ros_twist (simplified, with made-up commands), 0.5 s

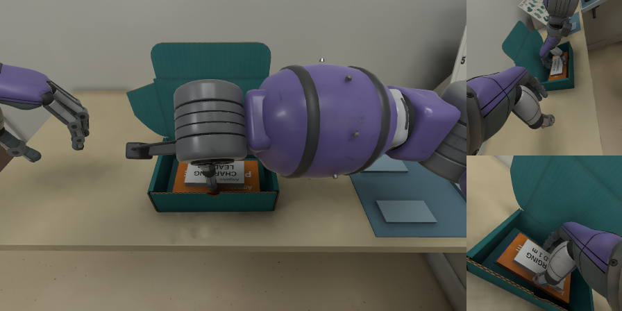R 483 37 807, 0 0 -100, 100 1 0, 49, tips 15 13 125, 21 77 125, 4 77 125, -13 77 121. L 439 256 913, 0 0 -100, -50 87 0, 39, tips 15 -20 124, 21 -74 125, 4 -74 125, -13 -75 121. Base. Head 0 47. Camera 208 0 1142, 68 0 -73, 0 -100 0

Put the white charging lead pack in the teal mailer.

right_twist: {linear: {x: 0.000, y: 0.000, z: 0.000}, angular: {x: 0.00, y: 0.00, z: 0.00}}
right_gripper: {position: 0.052}
right_thumb: {thumb_x: 0.000, thumb_y: -0.044, thumb_z: 0.006}
right_index: {index_x: 0.002, index_y: 0.028, index_z: 0.004}
right_middle: {middle_x: -0.001, middle_y: 0.017, middle_z: 0.003}
right_ring: {ring_x: -0.001, ring_y: 0.008, ring_z: 0.001}
left_twist: {linear: {x: 0.000, y: 0.000, z: 0.000}, angular: {x: 0.00, y: 0.00, z: 0.00}}
left_gripper: {position: 0.040}
left_thumb: {thumb_x: 0.000, thumb_y: 0.000, thumb_z: 0.000}
left_index: {index_x: 0.000, index_y: 0.000, index_z: 0.000}
left_middle: {middle_x: 0.000, middle_y: 0.000, middle_z: 0.000}
left_ring: {ring_x: 0.000, ring_y: 0.000, ring_z: 0.000}
cmd_vel: {linear: {x: 0.000, y: 0.000}, angular: {z: 0.000}}
head: {pan: 0.00, tilt: 0.00}
